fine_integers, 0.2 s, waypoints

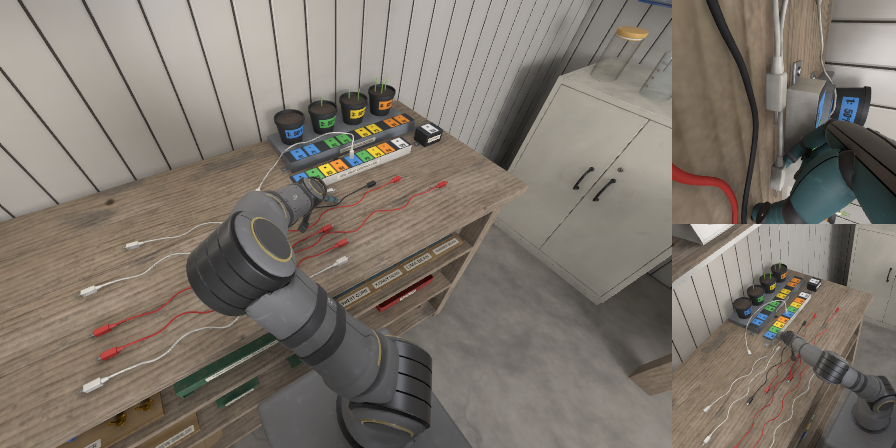R 538 -171 10, 5 -73 -68, 100 7 0, 26, tips 12 13 104, 13 65 105, 6 37 62. Base. Head -30 49. Camera 7 119 571, 57 -34 -75, -51 -86 0
53819,-17060,1028,16725,17898,-7284,2580,1249,1257,10449,1257,6523,10543,553,3672,6228,0,0,0,-5317,8492

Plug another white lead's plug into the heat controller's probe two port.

53826,-17068,977,16722,17906,-7287,1839,1264,1743,10449,1268,6037,10543,554,3673,6239,-8,-13,1,-5249,8487
